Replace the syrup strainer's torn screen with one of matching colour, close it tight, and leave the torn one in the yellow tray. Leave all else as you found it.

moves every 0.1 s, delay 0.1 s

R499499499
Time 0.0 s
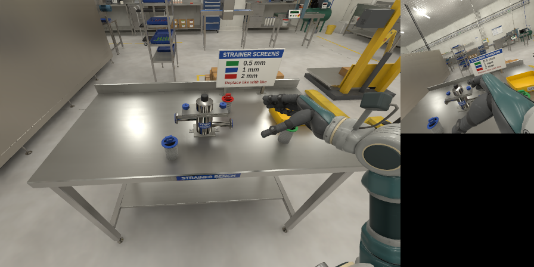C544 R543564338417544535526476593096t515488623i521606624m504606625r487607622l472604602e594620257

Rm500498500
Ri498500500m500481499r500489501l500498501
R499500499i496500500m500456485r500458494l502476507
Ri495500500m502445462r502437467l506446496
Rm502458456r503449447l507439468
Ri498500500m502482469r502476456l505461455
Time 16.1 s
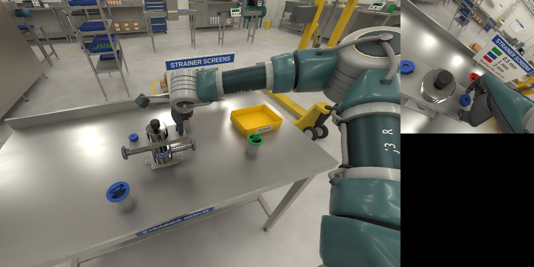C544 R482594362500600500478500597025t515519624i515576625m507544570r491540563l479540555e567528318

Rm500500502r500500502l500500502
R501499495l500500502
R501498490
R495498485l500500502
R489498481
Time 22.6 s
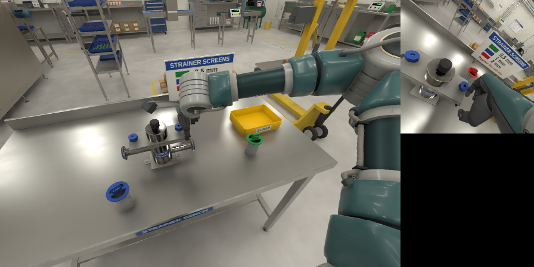C544 R488593356500600500478500597022t516519624i515567624m507544574r491540566l479539560e573528315

R481499503i500506501
R479499492i501504500e483494505
R481499483
R490499477i502497500
R501499477i502493500
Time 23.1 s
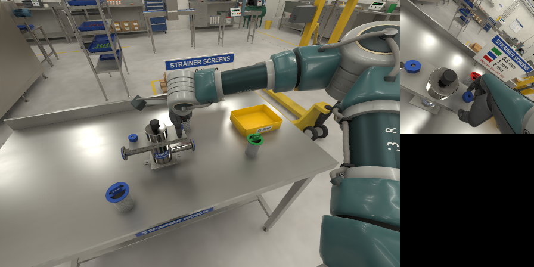C544 R481593357500600500478500598029t516519624i514582625m507544574r491540566l479539560e566526317

R512499484i501491500
R519499493i500490500
R522500505i499493499
R520501515i498498500
R510501521i497504500
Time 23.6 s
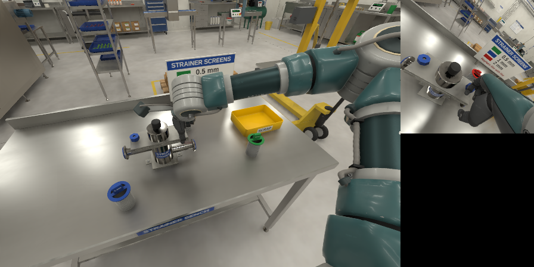C544 R486593352500600500477500597022t515519624i517568625m507544574r491540566l479539560e572526316

R499501521i497508501
R487501513i498510501
R480500503i499508501e482496506
R480499491e483494504
R483498482i501500500
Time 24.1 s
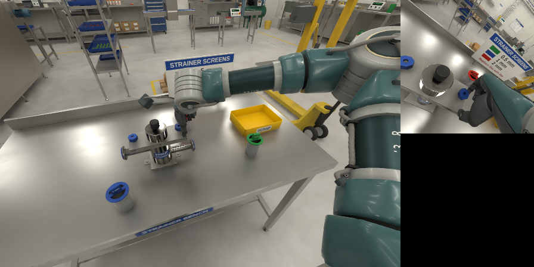C544 R484593360500600500478500598026t516519624i514576625m507544574r491540566l479539560e569527316

R491499478
R501499478i502492500
R512499484i501490499
R520499492i500489499
R523500505i499492499
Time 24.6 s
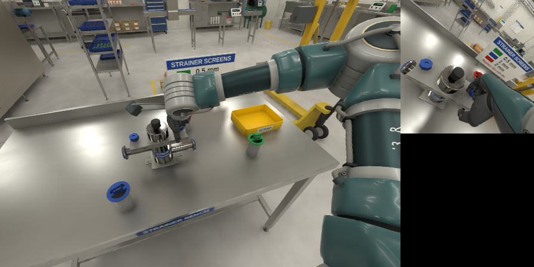C544 R482593351500600500477500597027t516519624i517579626m507544574r491540566l479539560e569525316

R520501515i499499500
R509501521i499503501
R497501520i499506501
R487500511i499505500
R481499502i499504500e483495506
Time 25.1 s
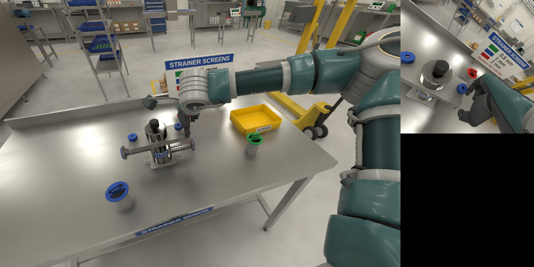C544 R488593358500600500478500597023t516519624i515571625m507544574r491540566l479539560e572527315

R481498491i500502500
R483498483
R492499478i501496500
R502500478i500493500
R513500485i500495500
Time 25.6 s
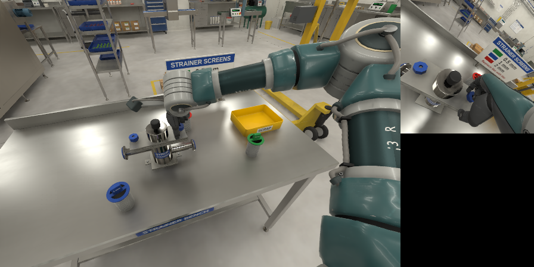C544 R480593355500600500477500597027t516519624i515579625m507544574r491540566l479539560e566525317

R519500495i500497500
R521500506
R518501515i499503500
R509501520i498507500
R498501520i498509501
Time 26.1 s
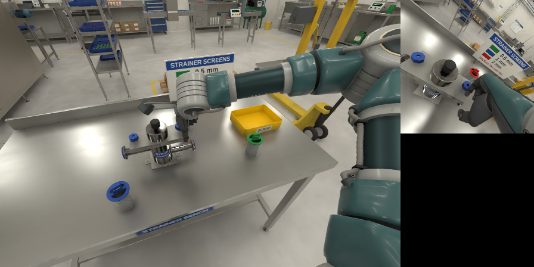C544 R488593354500600500478500597022t516519624i516568625m507544574r491540566l479539560e573527315

R487499512i499506500
R482498504i500502500
R486499503i501499500e487496504
R494500506
R498500507
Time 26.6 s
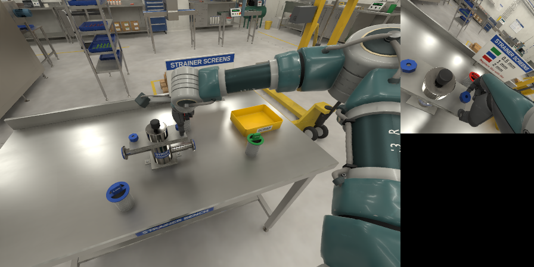C544 R483593360500600500478500597026t516519624i514577625m507544574r491540566l479539560e568526317

R499500504
R498500501
hold
hold
R500499499
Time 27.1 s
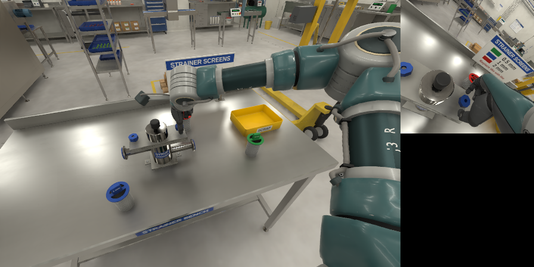C544 R482593363500600500478500597026t516519624i515575625m507544574r491540566l479539560e567526318

hold
hold
hold
R499500499500495500500t500504500i500495500
R499500498500490500500
R500500498500488500500i500495500
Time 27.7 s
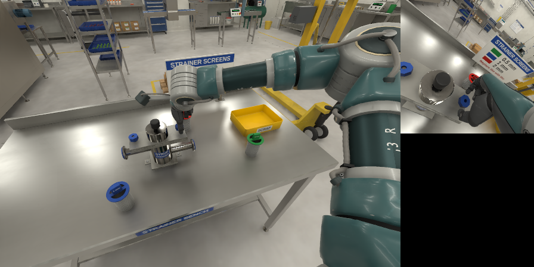C544 R483593363500600500475500597024t516519624i515574625m507544574r491540566l479539560e568527317

R500499498500490500500t500503500i500495500
Rt500503500i500495500
Rt499503500i500495500
R499500499t499503500i500495500
Rt500504500i500497500
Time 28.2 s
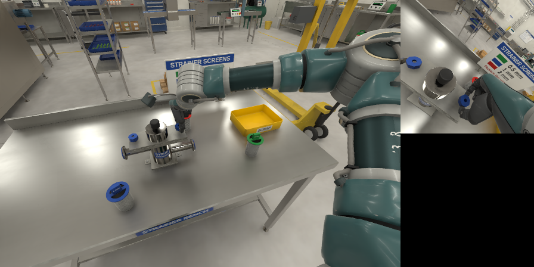C544 R483593363500600500463500593015t516525624i515567626m507544574r491540566l479539560e570528317

Rt500501500
Rt501505499i501494498m500500499r499501499l500500499
Rt501509498i502489497m500500497r500500497l500500497
R500498499t501511497i502488496
R499491498i501488497m500500497r500500497l501500497
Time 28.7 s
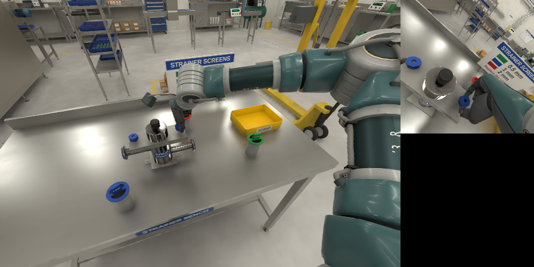C544 R483593363500600500463500593013t515526624i516564625m507544572r490540564l479539558e570528317

R500483499t500511498m500500497r500500497l501501497
R505479500m500500497
R512481502500501500500m500500497r500500497l500500498
R526491505500503500500t501512497m500500497r500500497l500500498
R537503508500504500500
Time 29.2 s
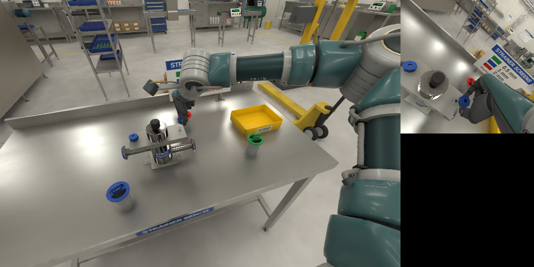C544 R486585364500600500464500593013t515526624i515564625m507544568r491540560l479539554e573526315

R538522508500505500500m500500497r499501498l500501498e525514491
R531539507500505500500e519517495
R524549505500505500500
R520551504500506500500m500501498r500502499l500501499
R519549503500506500500
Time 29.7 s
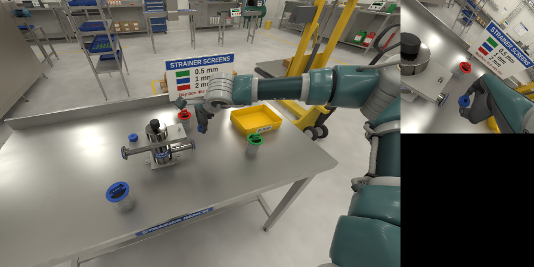C544 R503602368500600500472500596013t515526624i515564626m507544564r490541557l479540552e584534311

R517546502500505500500
R511540501
R505532500e500521504
R501523499e500517503
R500515498e500512502
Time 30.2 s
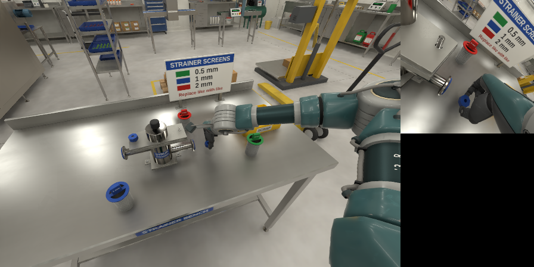C544 R509623369500600499478501598013t515526624i515564626m507545563r490542556l478541551e586545312

R499507498
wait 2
Rt501508498i502491497
Rt500503499i500497499
Rt500499500i500501500
Rt500499500i500501500
Rt500498500i500502500
R500499499t500498500i500502500
R499490499t500495500i500507500m500500502r500499501l500499501
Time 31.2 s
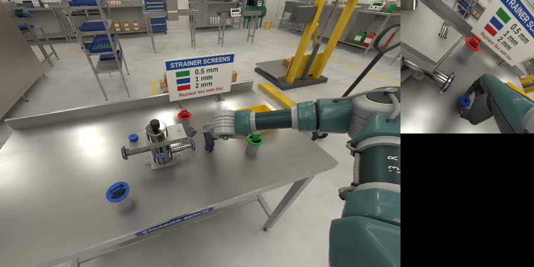C544 R509626369500600499478500598016t515524624i515566625m507545563r490542556l478541551e586548313

R499479499i500507500m500499506r500497503l501498503
R496469498501503500500t500498500m500498507r500499506l500498505
R494463497501507499500m499499507r500499505
R489455496500512499500m499500506l500500502
R485448495500515500500r500500502l501500502e484474504
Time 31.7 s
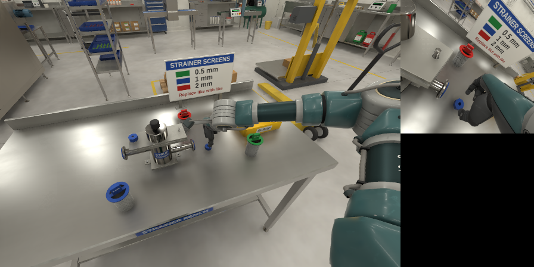C544 R508615369500600500482500598023t515520624i515573625m507543570r490540562l478539556e586544312

R484444495500517500500r500500502e480470504
R483444494500518500500r500500502
R480446493500518500500i500499500r500500502l500500502
R476450492500519499500r500500502
R468458490499519499500
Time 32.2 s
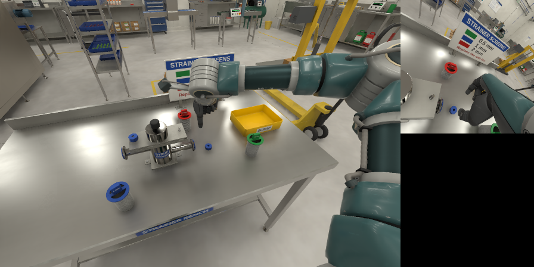C544 R500587366499600500512500599023t515520624i515574625m506543574r490540564l479539558e576530314

R461467487500519500500l500500501e449474507
R453478485500519500500e442478506
R449487483500519499500
R446494482500518500500
R445499482500517500500
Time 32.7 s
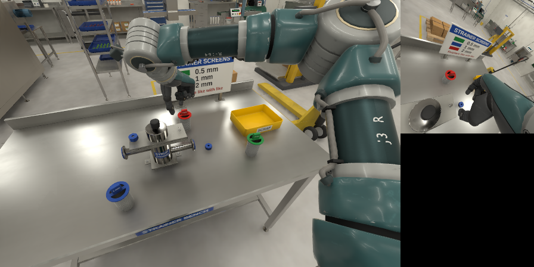C544 R480572360500600500545500589023t515520624i515573625m506543574r490540566l478539560e549517318

R446506482500517500500
R447512483500518500500
R453519484500517500500
R461523487500514500500
R476523491501509500500
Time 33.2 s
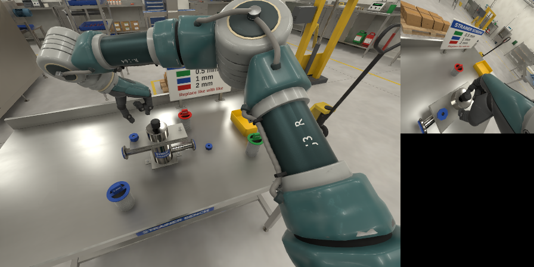C544 R453576352500600499571500570023t515520624i515573625m506543574r490540566l478539560e515520317

R489518495e486520504
R498510498
hold
hold
hold
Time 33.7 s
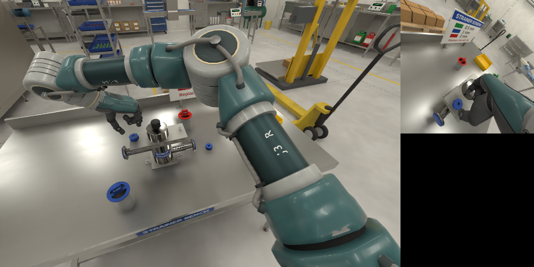C544 R446584350500600500577500564023t515520624i515573625m506543574r490540566l478539560e507527318

hold
hold
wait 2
R499506499
R500513498
R500519498500501500500
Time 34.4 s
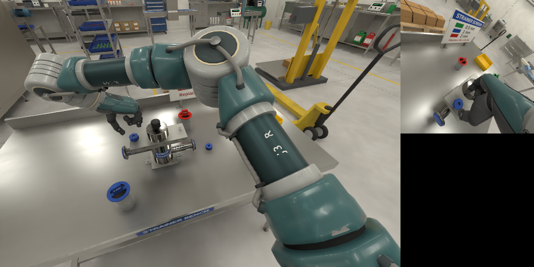C544 R446586350500600500576500565023t515520624i515573625m506543574r490540566l478539560e507528318

R500520498
R500517498
R500513498
hold
R500502499
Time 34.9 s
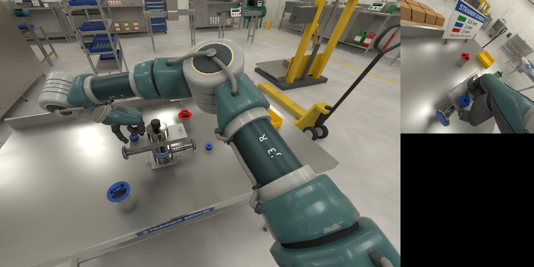C544 R446594350500600500577500564023t515520624i515573625m506543574r490540566l478539560e507532319

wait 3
Rt500502500i500497500
Rt500504500i500495500
Rt500504500i500495500
Rt500504500i500495500
Rt500504500i500494500
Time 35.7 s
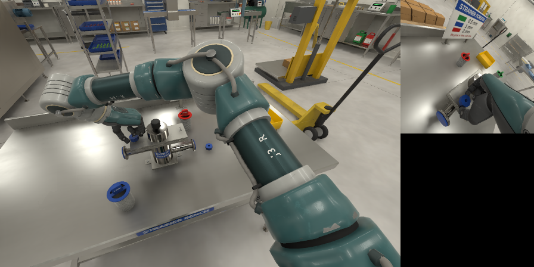C544 R446594350500600500577500564017t515524624i515569626m506543574r490540566l478539560e507533320

Ri500494500
Rt500504500i500497500
Rt501505499i501493498
Rt502517495i503482493m500500498r500501498l501501498
Rt503528490i505472488m500500497r500500497
R499499498500498500500t503529489i505470487m500500497l501500497
R499499498500489500500t503530489m500500497r500500497l500500498
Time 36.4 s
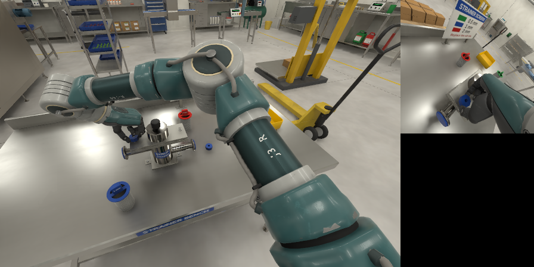C544 R446594350500600500577500564011t515528624i515564625m506544572r490540564l479540558e507533319

R500499498500478500500m500500497r500500497l500500498
R500499499500466500500m500500497r500500497l500500498
R499499499500459500500m500500497r500500497l501501498
R499499498500455500500
R500499498500455500500t502529489i506470487m500500497r500501497l500501498
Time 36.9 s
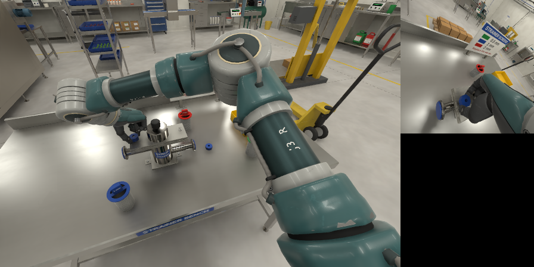C544 R446594350500600500534500594011t516528624i515564625m506544567r490540560l479540554e517529322

R500499498500460500500
R499499498500468500500m500500497l500500498
R499499497500481501500
Rm500501498r499501499l500501498
R499499497500499500500
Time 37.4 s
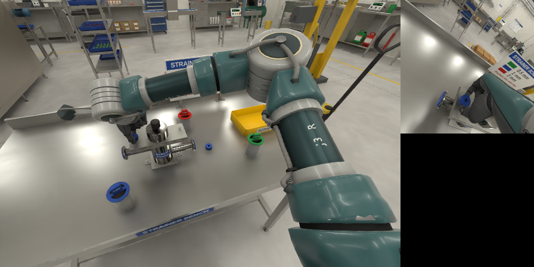C544 R446594350500600500479500598011t516529624i515565625m506544563r491541557l479541552e533530324

hold
Rt501528489r500502499
R500499498500500500500
hold
hold
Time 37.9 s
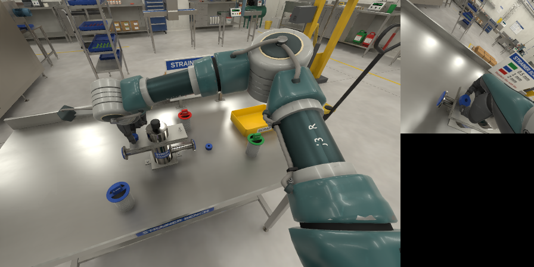C544 R446594350500600501478499598011t515529624i515565625m506545563r490543556l478542551e533530324

hold
R500499498499502500500t501524491i505473489
R500499497499504500500t500510497i502488497
R499499497499509500500t500499500i500501500
R499499498500515500500
R499500498500522500500t501498500i500501500
R500500499500525500500t501498500
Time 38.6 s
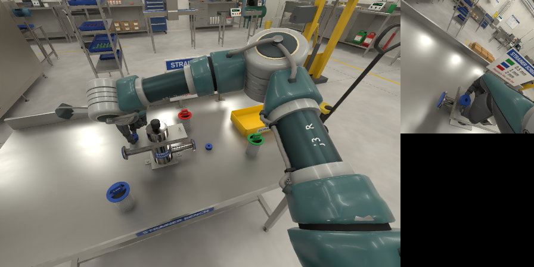C544 R446594350500600500489500599014t515528624i515568626m506545563r490543556l478542551e530529324

R500500499500517500500t500495500i500503500m500500501
R500500499500507500500t500492500i500507499m500499505r500500503l500499501
Ri500508499m500498507r500498506l500498505
Ri500504499m500498508r500496505l500498504
Rm500500506r500498505l501499506
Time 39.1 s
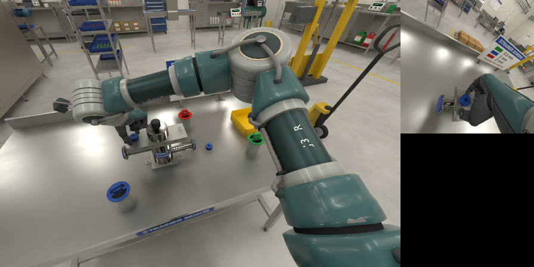C544 R446594350499600500513500599024t515520624i515575625m506544567r490543559l478541552e525529323

Ri500499500m500501504r500501503
Rr500501503l501500504
Ri500499501m500500502r500500502l500500502
Rm500500501
Rr500499501
hold
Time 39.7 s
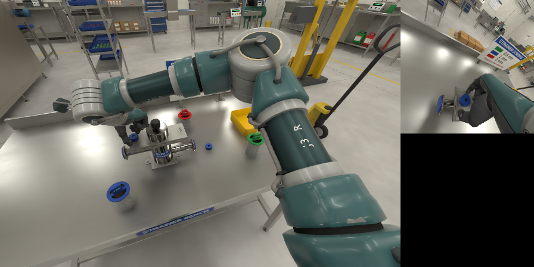C544 R446594350500600500513500599025t515519624i515575626m506543574r490540566l479539559e525529323

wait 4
R499499494
R498499489
R490499486
R483499485
R484500482
R492500478i501492499
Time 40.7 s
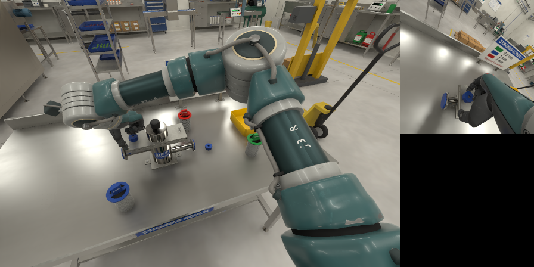C544 R442594346500600500513500599029t515519624i514582626m506543574r490540566l479539559e521529322

R506500480i501489499
R517500486i500489499
R523500498i499494499
R523500508
R517501517i498504500
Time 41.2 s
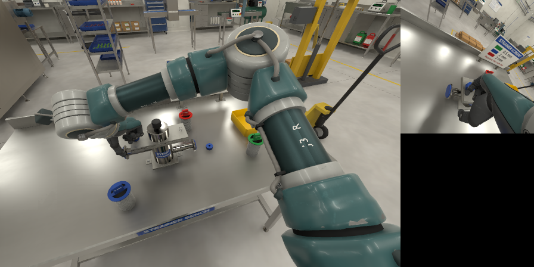C544 R445594340499600500512500599022t515519624i517568624m506543574r490540566l479539559e524527323

R507501520i498507501
R494501518i498510502
R484501511i499511501
R477500500i500508501
R477499490
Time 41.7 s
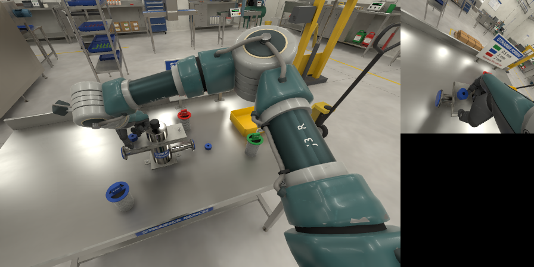C544 R447594347500600500513500599026t515519624i514575625m506544574r490540566l479539559e525529323

R484499482
R494499478i501495500
R506499480i501491500
R516500486i500488499
R524500497i499489499
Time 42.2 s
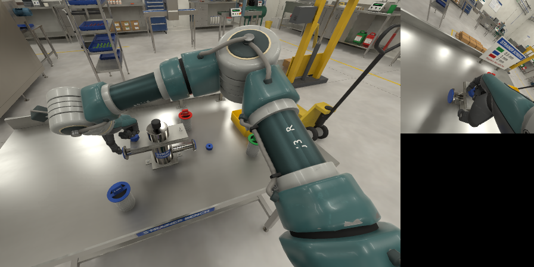C544 R441594340499600500512500599030t515519624i517583626m506544574r490540566l479539559e520528322

R527500507i497495499
R519501517i497502500
R507502521i497506501
R493502518i498508501
R483500510i499508501
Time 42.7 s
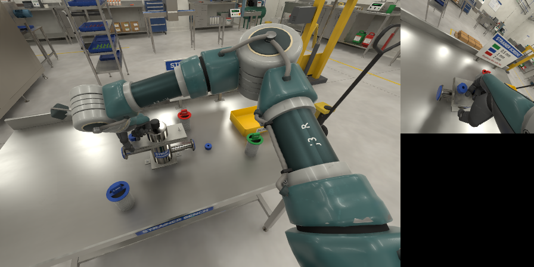C544 R449594345499600500513500599022t515519624i515568624m506544574r490540566l479539559e527528324

R478499498i499505501
R478499489i500502500
R484499482i501498500
R493500478i502493500
R506499480i502490500
